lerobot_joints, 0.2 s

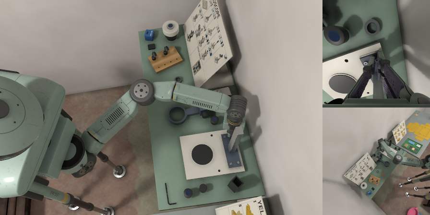R joints -60 102 99 66 70 84 -95, 806 274 52, 5 -8 -100, 100 1 5, 5. Torso joints 599. Base. Camera 708 -187 1295, -18 39 -90, 97 21 -10
{"j1.pos": -60.0, "j2.pos": 102.4, "j3.pos": 99.5, "j4.pos": 65.9, "j5.pos": 70.4, "j6.pos": 83.6, "j7.pos": -94.5, "grip.pos": 4, "t1.pos": 599.0, "forward.pos": 0.0, "left.pos": 0.0, "turn_left.pos": 0.0}

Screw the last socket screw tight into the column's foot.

{"j1.pos": -60.3, "j2.pos": 101.2, "j3.pos": 97.6, "j4.pos": 66.1, "j5.pos": 72.4, "j6.pos": 84.6, "j7.pos": -68.6, "grip.pos": 1, "t1.pos": 599.0, "forward.pos": 0.0, "left.pos": -0.1, "turn_left.pos": 0.0}
